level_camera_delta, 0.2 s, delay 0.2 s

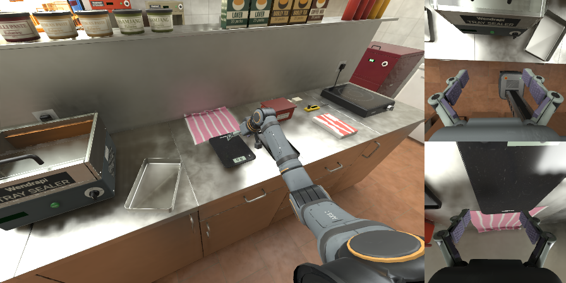R 132 534 633, -28 83 47, -92 -10 -38, 99. L -449 276 128, -11 94 33, 90 -5 44, 106. Camera 1457, 0 67 75, 100 0 0

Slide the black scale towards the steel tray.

R497527500 L500500500500500500500
